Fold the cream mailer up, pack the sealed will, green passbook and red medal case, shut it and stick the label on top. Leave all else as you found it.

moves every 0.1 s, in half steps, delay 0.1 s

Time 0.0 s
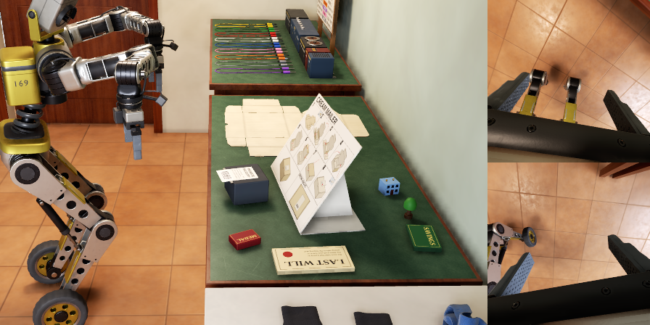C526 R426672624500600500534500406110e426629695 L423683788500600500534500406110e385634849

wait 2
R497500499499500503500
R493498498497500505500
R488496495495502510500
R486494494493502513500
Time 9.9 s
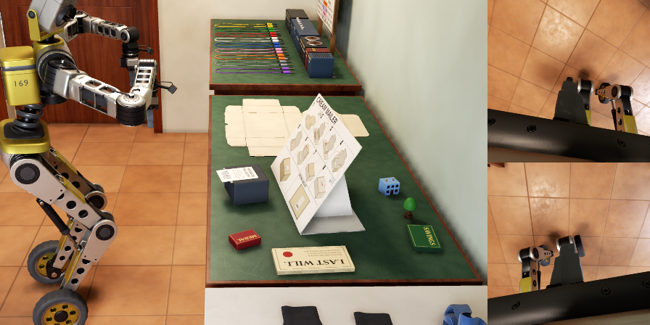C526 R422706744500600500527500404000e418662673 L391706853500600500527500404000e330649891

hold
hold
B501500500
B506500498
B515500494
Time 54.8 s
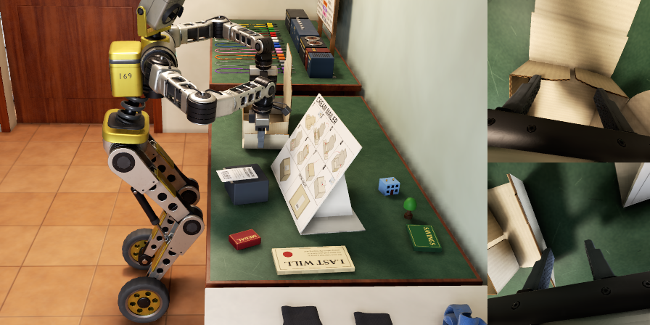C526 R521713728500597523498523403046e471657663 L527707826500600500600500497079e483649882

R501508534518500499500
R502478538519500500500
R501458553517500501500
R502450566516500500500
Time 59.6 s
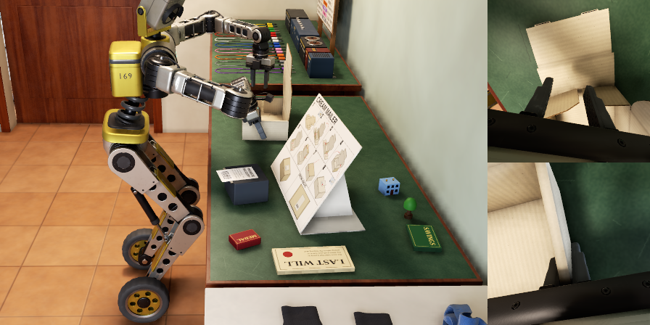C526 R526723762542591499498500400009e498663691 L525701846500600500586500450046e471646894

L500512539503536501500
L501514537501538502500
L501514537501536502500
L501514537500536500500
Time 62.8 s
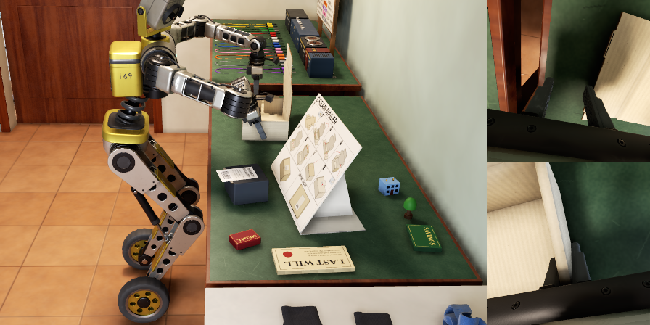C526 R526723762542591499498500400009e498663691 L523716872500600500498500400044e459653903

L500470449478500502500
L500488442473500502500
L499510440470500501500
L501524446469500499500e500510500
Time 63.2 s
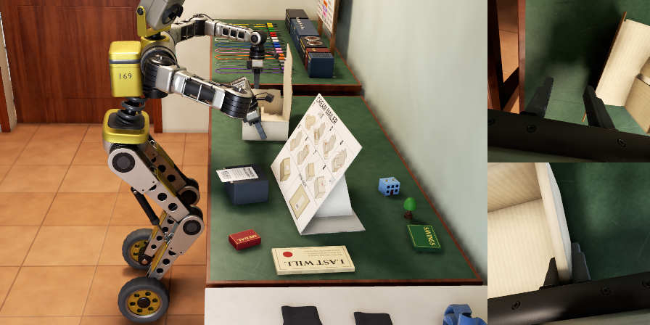C526 R527723762542591499498500400009e498663691 L523712862499599483498483401046e459653903

L501526458472500500500e500510500
Re502500503 L502520468479500501500e497514499
L500494465482500501500
L500466456482500501500
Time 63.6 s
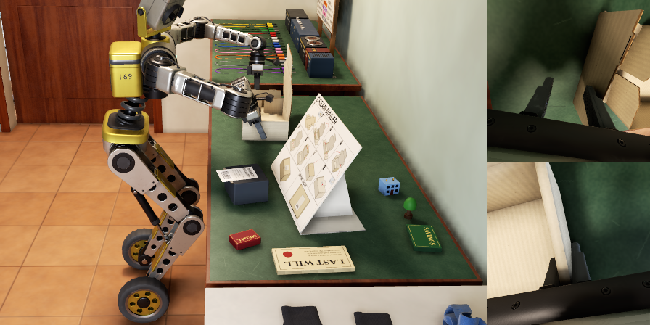C526 R527723762542591499498500400009e498662691 L523714854499594467498467406046e459655903

L499452443484500500500
L499454428486500499500
L498468410
L499484403
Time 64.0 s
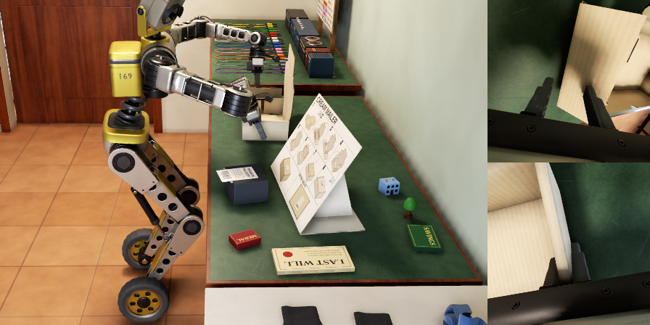C526 R527723762542591499498500400009e498662691 L523705840500591458498458409046e462654901

L500502414498502501500e541498471
L501514434500502500500e532498476
L499520452502500496500
L499522463509500492500
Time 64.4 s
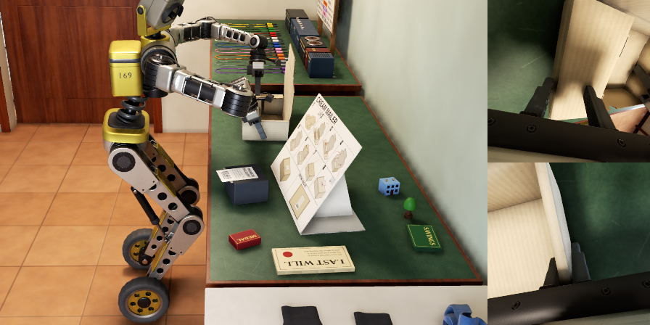C526 R527723762542591499498500400009e498662691 L522706824501591459497459409046e469654896

L501522478517500485500
L505522492524498479500
L509524499528496477500
L513528499527496475500
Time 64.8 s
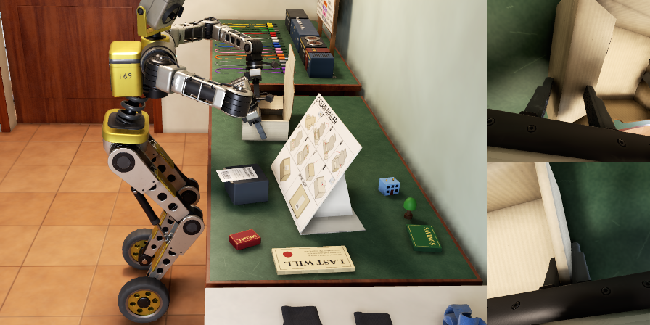C526 R527723762542591499498500400009e498662691 L523711821514595474494474404046e472653893

L517530501527494475500
L518528503526492473500
L518528508525492471500
L517526513523492472500
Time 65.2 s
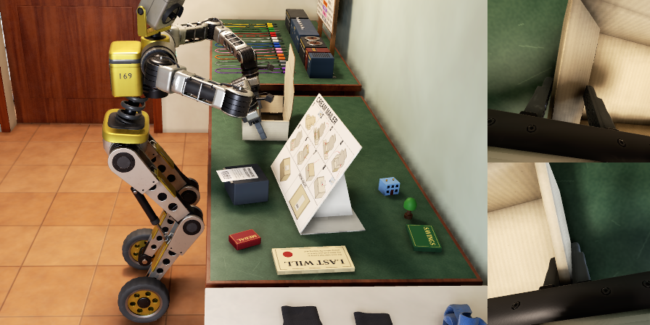C526 R527723762542591499498500400009e498662691 L526716822534594493496494400046e476653890

L511516510515496482500
L505506504505498492500
hold
hold
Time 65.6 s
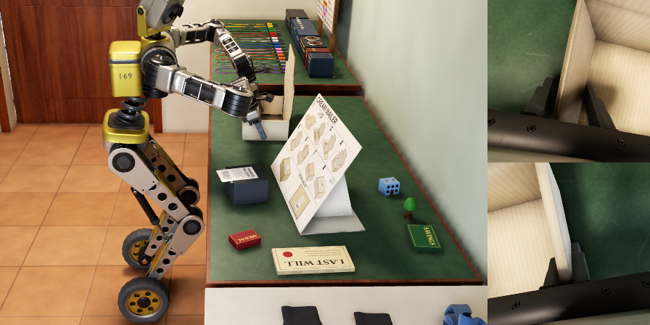C526 R527723762542591499498500400009e498662691 L527718823542591499498500400046e477654889

L502506511500500500462
L502508520e490494511
L503512521
L502518503
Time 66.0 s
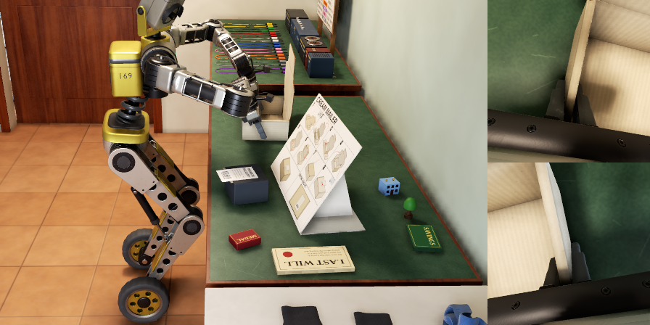C526 R527723762542591499498500400009e498662691 L527719825542591499498499400011e475654890

L502526503
L501536502
L501552502501500502500
L499562503
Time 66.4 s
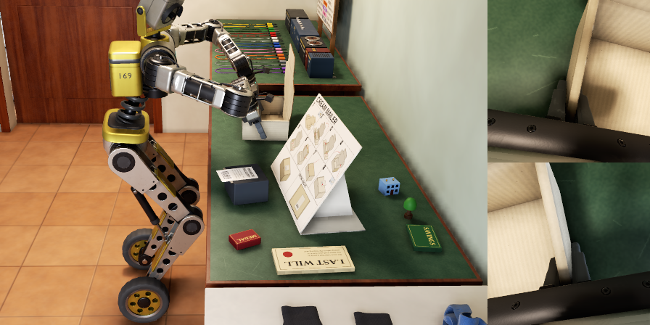C526 R527723762542591499498500400009e498662691 L528721826544590500498500400009e475655890

L498554501
hold
hold
hold
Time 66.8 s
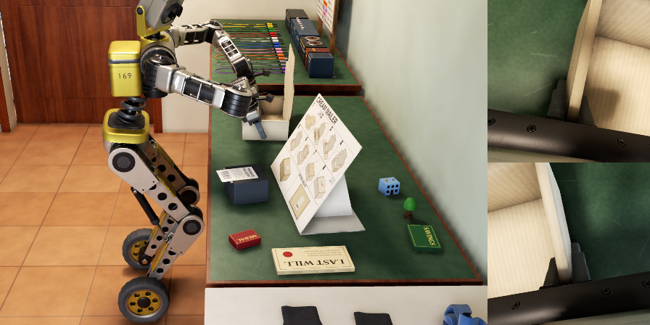C526 R527723762542591499498500400009e498662691 L528723826543590500498500400010e476656890

hold
hold
hold
R501502497500500500540 L501536502500500500495
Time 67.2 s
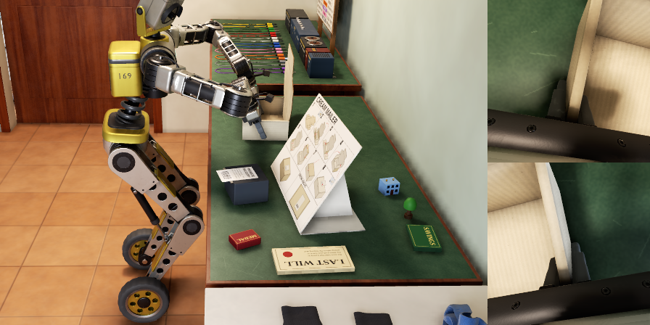C526 R527723762542591499498500400009e498662691 L528723826542591499498500400009e476656890

R499486498498500501540 L501528502500500500495
R497446499500500507540 L501522502500500500495
R497410502501500513537 L501516502
R491396496501498518500 L500508500
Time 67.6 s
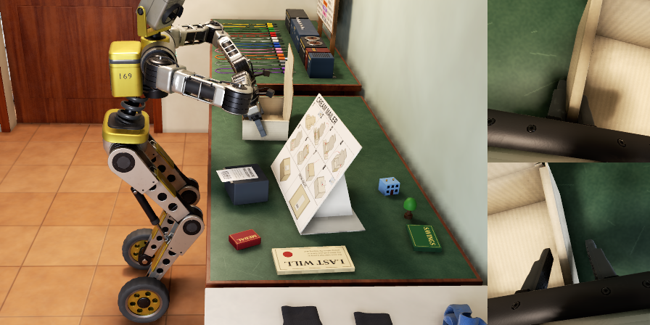C526 R526712762538593499497500400076e499656690 L528723826542591499498500400009e475656890

R486402485500496519500 L501502495500502500500
R478430455499492514500 L503502466500510500500
R469460428499486510500 L506500431500518500500e537498460
R463480410499482510500 L505502414500522500500e545498446
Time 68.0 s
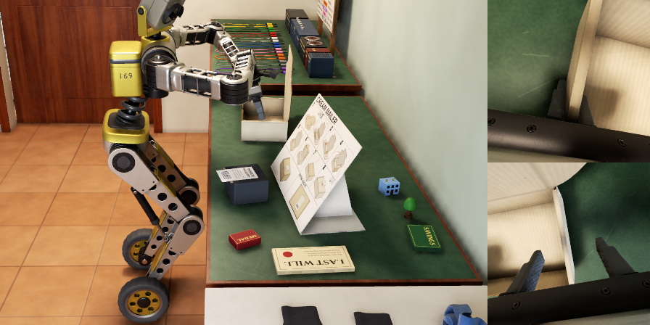C526 R521697753528596501504500400076e493649682 L528723819542591496492500400009e479656886

R462484409500482507500 L507502414500524500500
R462486409500482507500 L506502415500524500500
R462488409500482507500 L506502415500524500500
R462488409498482508500 L507502414500522500500
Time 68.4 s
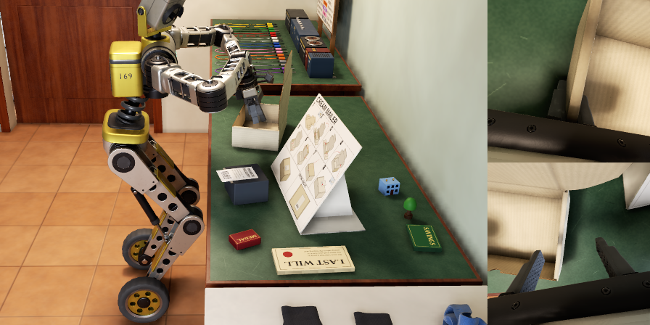C526 R513693733522597504517500402076e474649665 L530723801541591490475500403009e487657874

R466488415497482506500 L507502417500522500500e528502442
R478492448 L505502430500518500500e522500450
R493498481 L503502450500514500500e514502464
L503502473500508500500e508498479
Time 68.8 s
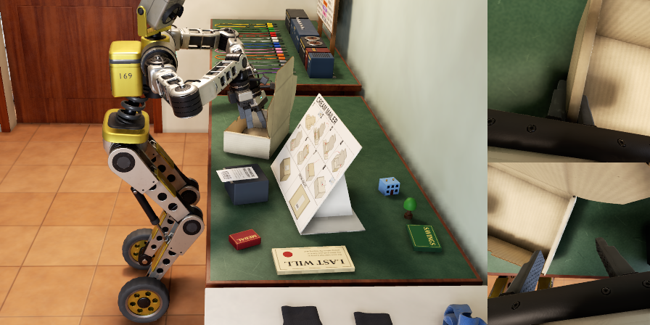C526 R508691722519598505525500403076e461648658 L531723786539591484462500407009e492658863

Le503498494
hold
hold
L500498500500500500540
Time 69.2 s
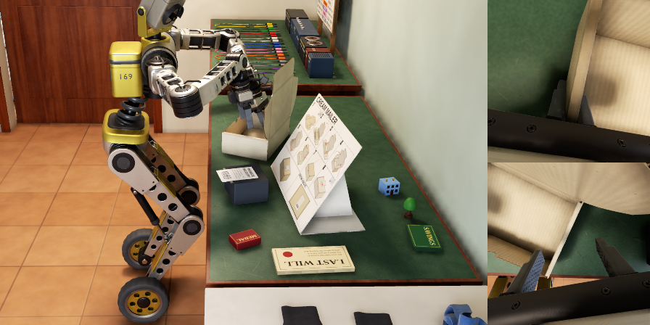C526 R508691722519598505525500403076e461649658 L531723785539591484461500408009e493657862

L500488500500500500540
L497454502501500506540
L495422503505500513540
L493406504507500517540
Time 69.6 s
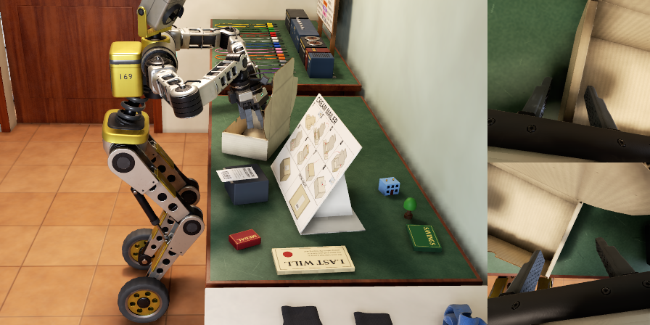C526 R508692722519598505525500403076e461649658 L530714785535593485461500408079e493652862

L490408499507498517531
L480428482503486510500
L471450463500474500500e509462460
L470468457500468496500
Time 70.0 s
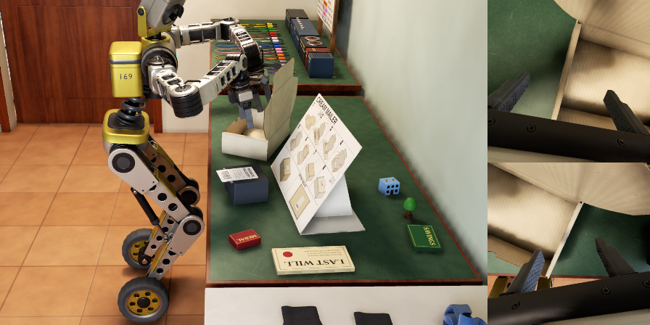C526 R508692722519598504525500403076e461649658 L526698781529595491470500405110e494643857

L473478462500466496500
L478484467500466496500
L481486472500468496500
L488492484500480496500
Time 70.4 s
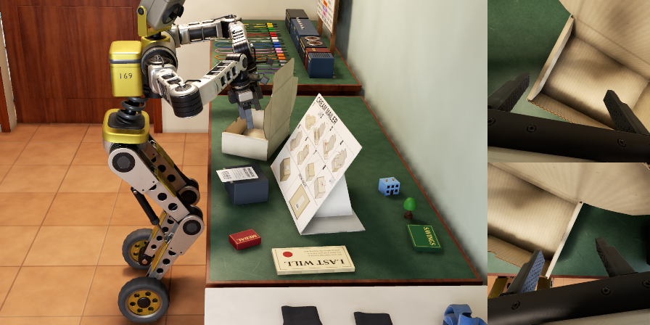C526 R508692722519598504525500403076e461649658 L521694774534594498494500400110e496639847

hold
hold
hold
hold
B499500497
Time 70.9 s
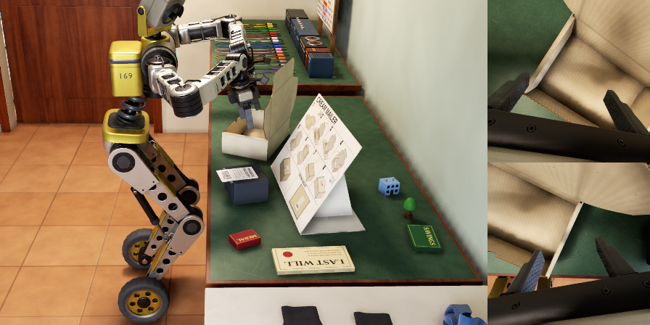C526 R508692722519598505525500403076e461649658 L520693774535594499497500400110e496639846

B499500491
L499500498 B500500484
B500500478
R500500500 B500500471
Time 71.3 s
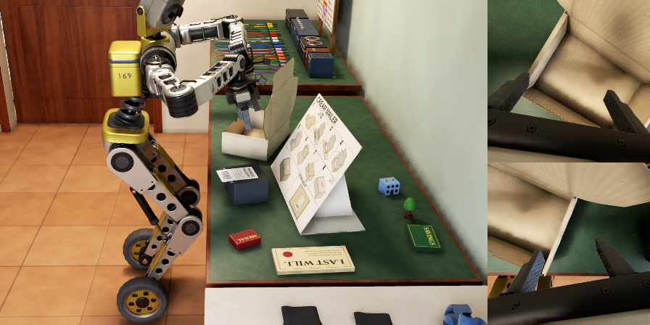C526 R505692718519598504521500402076e456649656 L520694769535594498493500400110e498639842

R497500499 B500500465
B500500459
B500500453
L499500498 B500500448
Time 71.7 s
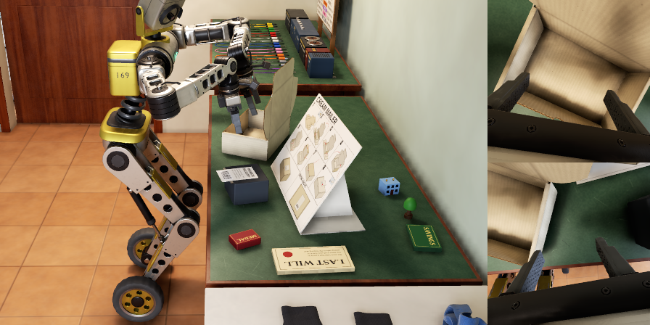C526 R497692708520598501509500400076e440649652 L518694757534594494481500402110e505639832

B500500443
B500500438
R499500499 B500500433
L501500499 B500500429
